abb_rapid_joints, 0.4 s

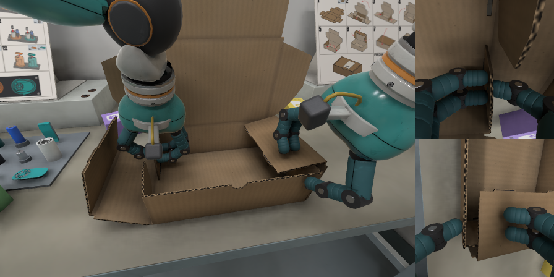R joints 100 64 -110 131 51 -47 86, 398 -133 71, 34 22 -91, 88 27 39, 42, tips 0 -31 131, 12 27 131, -12 29 131. L joints 89 41 -91 106 63 -79 10, 461 94 39, 29 15 -95, -19 98 9, 0, tips 0 12 129, 12 -4 130, -12 -3 129. Torso joints 478. Base. Head 0 33. Camera 197 0 252, 84 0 -55, 0 -100 0
T_ROB_R: MoveAbsJ [99.5,64.3,-109.8,131.2,51.2,-47.2,86.2], vmax, fine, tool0;
T_ROB_R: g_MoveTo 42.4;
T_ROB_R: Set_thumb [0.0,-31.4,130.6];
T_ROB_R: Set_index [11.5,27.2,130.9];
T_ROB_R: Set_middle [-11.5,29.0,130.7];
T_ROB_L: MoveAbsJ [89.0,40.5,-91.3,105.8,63.3,-78.6,10.0], vmax, fine, tool0;
T_ROB_L: g_MoveTo 0.0;
T_ROB_L: Set_thumb [0.0,11.7,129.1];
T_ROB_L: Set_index [11.5,-4.3,129.6];
T_ROB_L: Set_middle [-11.5,-2.9,128.6];
Set_torso [478.5];
Set_base [0.0,0.0,0.0];
Set_head [0.0,33.2];

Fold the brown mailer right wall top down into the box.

T_ROB_R: MoveAbsJ [96.4,65.9,-109.6,132.2,42.6,-45.4,85.8], vmax, fine, tool0;
T_ROB_R: g_MoveTo 14.8;
T_ROB_R: Set_thumb [0.0,-14.1,133.3];
T_ROB_R: Set_index [11.5,16.7,127.9];
T_ROB_R: Set_middle [-11.5,16.5,127.4];
T_ROB_L: MoveAbsJ [88.7,40.2,-91.7,105.8,62.5,-78.6,10.5], vmax, fine, tool0;
T_ROB_L: Set_thumb [0.0,-5.2,118.5];
T_ROB_L: Set_index [11.5,10.0,119.0];
T_ROB_L: Set_middle [-11.5,10.3,119.1];
Set_base [0.0,-0.1,0.0];
